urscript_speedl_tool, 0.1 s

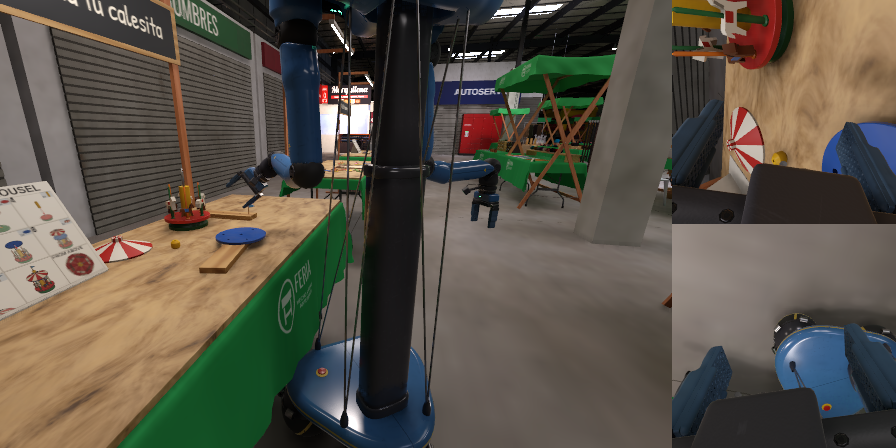R 615 352 1240, 0 100 0, 24 0 -97, 94. L -391 243 1221, -77 62 15, 61 79 -13, 94. Base. Camera 1168, 0 28 96, 100 -1 0

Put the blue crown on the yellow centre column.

speedl(in_tool([0.000, 0.000, 0.000, 0.00, 0.00, 0.00]), a=5) # right
rq_move(0) # right
speedl(in_tool([-0.075, 0.184, -0.135, 0.67, -0.54, -0.35]), a=5) # left
rq_move(0) # left
set_base([0.000, 0.000, 0.00])
